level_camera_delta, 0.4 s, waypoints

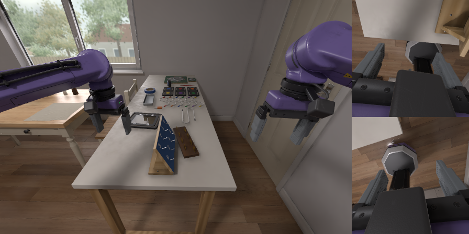R 265 236 284, 0 100 1, 99 0 -11, 94. L -219 287 391, 0 100 1, 99 0 -11, 94. Base. Camera 1367, 0 52 85, 100 0 0

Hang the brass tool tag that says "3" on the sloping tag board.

R499503507499500500500 L499503505499500500500 B575503549
